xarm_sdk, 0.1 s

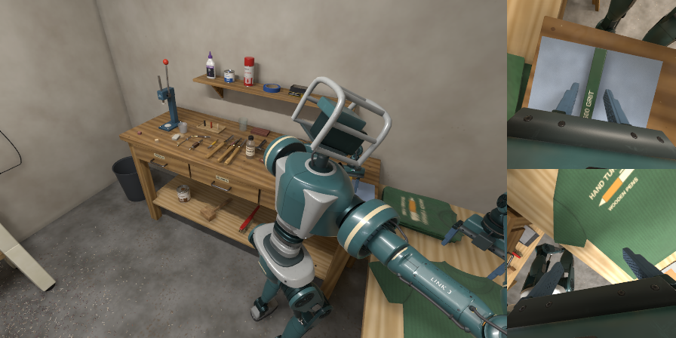R 269 -398 259, 0 0 -100, 0 -100 0, 110. L 432 115 47, -22 -33 -92, -61 78 -13, 46. Base. Camera -484 -427 836, 42 69 -59, 87 -49 5
right.set_servo_cartesian([268.7, -398.5, 259.5, 180.0, 0.0, 0.0])
right.set_gripper_position(850)
left.set_servo_cartesian([431.7, 115.0, 47.2, -171.8, -22.0, -144.8])
left.set_gripper_position(359)
base.move(0.0, 0.0, 0.0)

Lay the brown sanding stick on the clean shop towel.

left.set_servo_cartesian([429.7, 117.1, 70.2, -172.2, -21.7, -143.7])
left.set_gripper_position(382)
base.move(0.1, 0.2, 0.0)
